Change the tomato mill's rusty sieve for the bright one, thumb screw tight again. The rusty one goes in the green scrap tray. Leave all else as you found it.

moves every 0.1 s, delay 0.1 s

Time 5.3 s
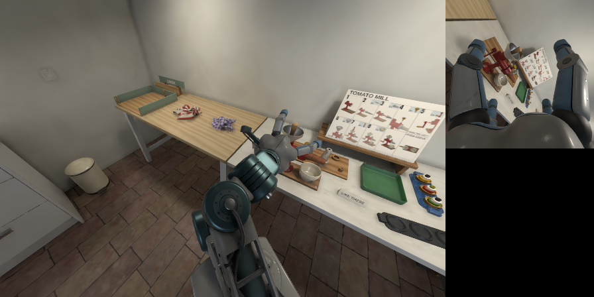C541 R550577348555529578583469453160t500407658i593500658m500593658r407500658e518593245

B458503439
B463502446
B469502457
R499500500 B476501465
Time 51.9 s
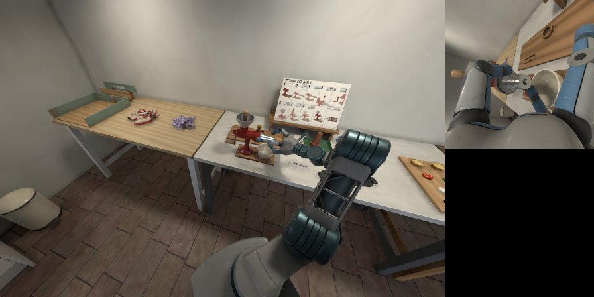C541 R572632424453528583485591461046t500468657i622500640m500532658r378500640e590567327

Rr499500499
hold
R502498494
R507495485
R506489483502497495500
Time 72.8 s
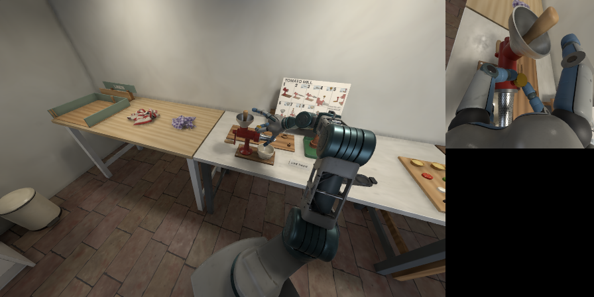C541 R552616430445555563575500566020t500481655i602500653m500520655r396500652e576562326

R499498499500504501500r506500503
R498498499500512501500
R497499498500517500500e484487474
R497499498500518499500
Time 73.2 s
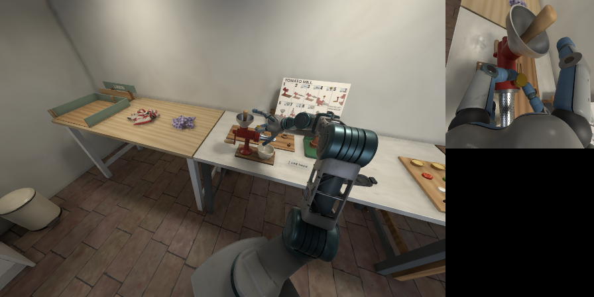C541 R551616430452555569582501557020t500481654i597500656m500520656r402500655e572558320

R498499498500519500500
R498499498500519500500
R498499498500516500500t500523486m500457466
R499499499500512500500
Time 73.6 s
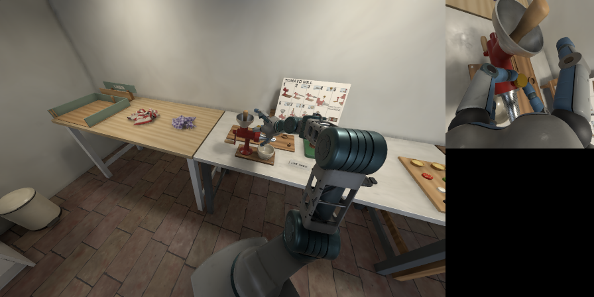C541 R551616430472554579594500533020t500482653i597500656m500521656r402500655e565554312

R499499499499509500500
R499499499499507500500
R500500500500499500500
hold
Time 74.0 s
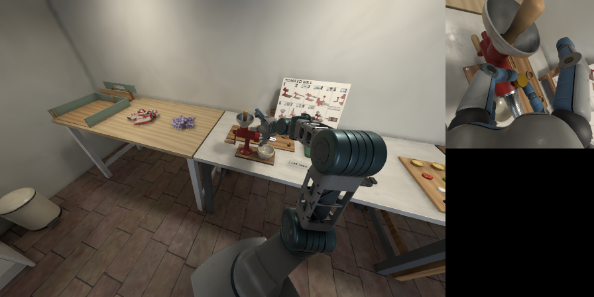C541 R551616430481555581597499523020t500482653i597500656m500521656r402500655e563554311

Rt500522487m500456464
hold
hold
R500499499t500519490m500461471
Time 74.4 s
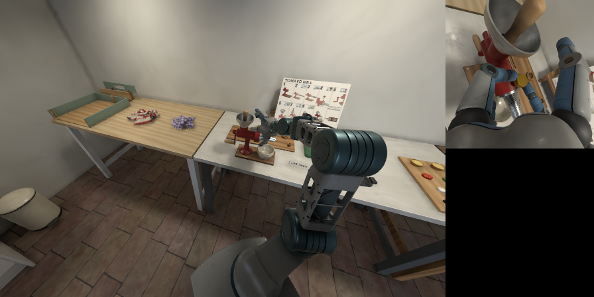C541 R551616430478555581597499526020t500482654i597500656m500521656r402500655e563554311

Rt500508496m500482490
R500499498t500499500m500501500
R501498496
R503493490t500498500m500502500
R505488482500501500500t500500499m500499499
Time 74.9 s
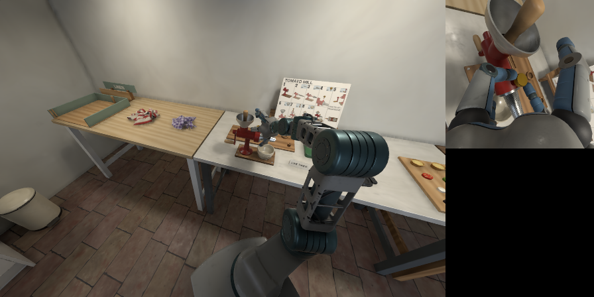C541 R552615428479555581597500526024t500480654i597500656m500523657r402500655e564553308

R507482476500502500500t500493501i506500497m500507500r494500497
R509477473499503500500t500490502i514500492m500508500r484500491
R512473471498505500500t500479503i515500491m500519501r482500489
R513471470498507500500t500492502i514500491m500508501r484500489
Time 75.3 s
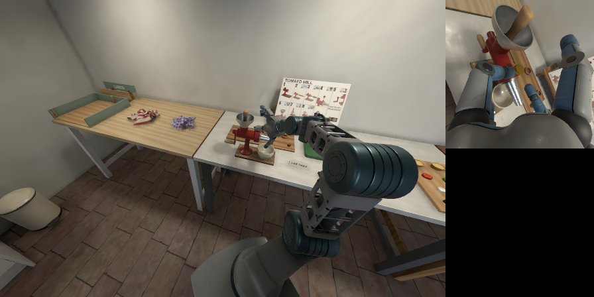C541 R556605417483555582598500521046t500468656i608500650m500532657r389500649e563552294

R513472471498507500500t500485501i511500493m500515500r488500491
R512473473498507500500t500494501i508500494m500506500r492500493
R511476477498506500500t500484501i508500494m500516500
R508480481499505500500t500489500r498500498
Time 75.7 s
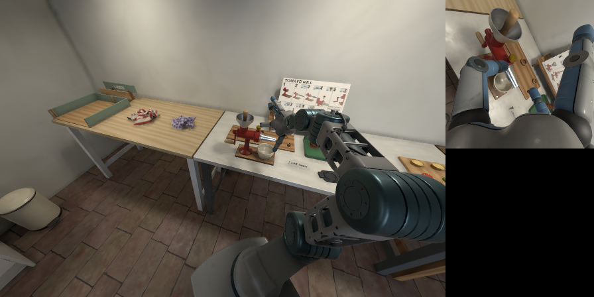C541 R561594405491557582599500511073t500454658i620500641m500545658r377500639e561554280

R505489489499503500500
Ri502500498
R500500501
hold
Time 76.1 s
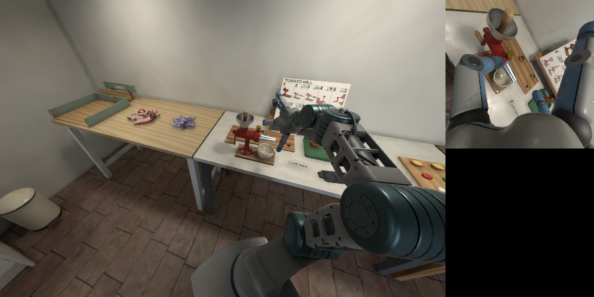C541 R563591402493558581600500508090t500446657i624500638m500554658r377500639e561554277

hold
hold
R500501501
hold
hold
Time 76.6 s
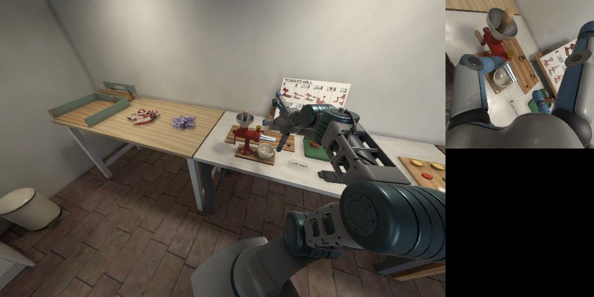C541 R563591402493558581600500508090t500446657i624500638m500554658r377500639e561554277

hold
hold
hold
hold
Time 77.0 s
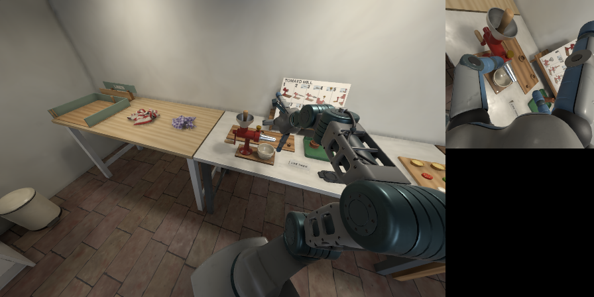C541 R563591402493558581600500508090t500446657i624500638m500554658r377500639e561554277

hold
hold
hold
hold
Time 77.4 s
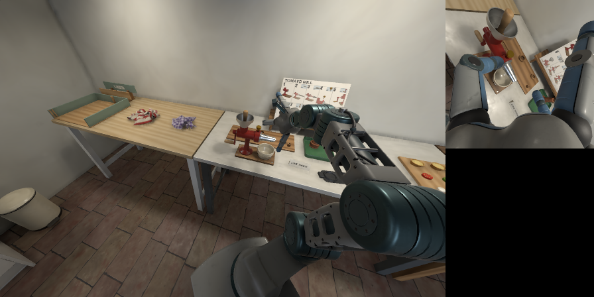C541 R563591402493558581600500508090t500446657i624500638m500554658r377500639e561554277

done
